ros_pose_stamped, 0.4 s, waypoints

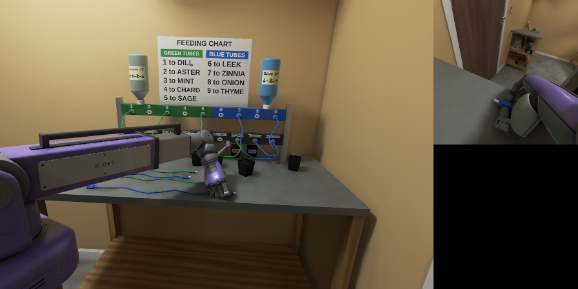R 571 -290 -4, 19 -40 -90, -90 -43 0, 0, tips 18 33 103, 19 60 104, 6 36 87, -9 31 78, -18 32 70. Base. Camera -117 -544 402, 88 39 -28, 42 -91 3
pose: {position: {x: 0.5715, y: -0.2900, z: -0.0040}, orientation: {x: 0.824, y: -0.518, z: 0.193, w: 0.123}}
gripper: {position: 0.0002}
thumb: {thumb_x: 0.0180, thumb_y: 0.0330, thumb_z: 0.1033}
index: {index_x: 0.0189, index_y: 0.0604, index_z: 0.1042}
middle: {middle_x: 0.0062, middle_y: 0.0360, middle_z: 0.0865}
ring: {ring_x: -0.0090, ring_y: 0.0312, ring_z: 0.0782}
little: {little_x: -0.0185, little_y: 0.0319, little_z: 0.0704}
base: {forward: 0.0000, left: 0.0000, turn_left: 0.000}

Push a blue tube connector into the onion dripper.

pose: {position: {x: 0.5714, y: -0.2898, z: -0.0046}, orientation: {x: 0.825, y: -0.518, z: 0.192, w: 0.123}}
gripper: {position: 0.0005}
thumb: {thumb_x: 0.0199, thumb_y: 0.0546, thumb_z: 0.0911}
index: {index_x: 0.0230, index_y: 0.0404, index_z: 0.0899}
middle: {middle_x: 0.0063, middle_y: 0.0325, middle_z: 0.0796}
ring: {ring_x: -0.0082, ring_y: 0.0295, ring_z: 0.0716}
little: {little_x: -0.0154, little_y: 0.0311, little_z: 0.0633}
